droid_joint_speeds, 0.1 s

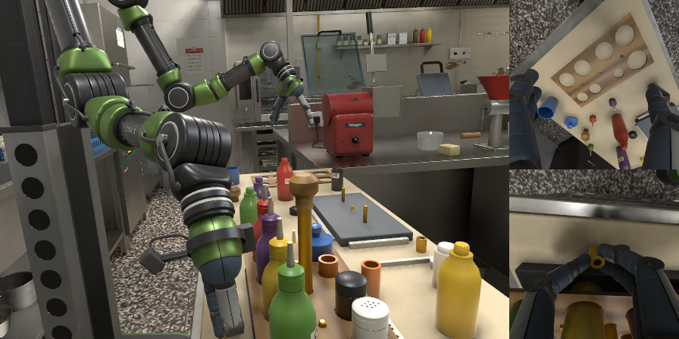R joints 46 23 64 -17 -50 -145, 483 -658 943, 8 3 -100, -30 95 0, 7, tips 0 -12 144, 12 13 146, -12 12 146. L joints 2 17 100 23 -84 148, 609 197 1108, 0 0 -100, 83 -56 0, 126, tips 0 75 145, 12 -74 147, -12 -74 147. Torso joints 813. Base. Camera 545 -1043 1238, -6 97 -23, 100 5 -5

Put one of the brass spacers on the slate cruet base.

[-0.05, -0.18, 0.63, 0.00, -0.50, -0.12, 1.00, 0.000, 0.000, 0.000, 0.000, 0.000, 0.000, 0.000, 0.000, 0.000, 0.00, 0.00, 0.00, 0.00, 0.00, 0.00, 0.00, 0.000, 0.000, 0.000, 0.000, 0.000, 0.000, 0.000, 0.000, 0.000, 0.000, 0.000, 0.000, 0.00]
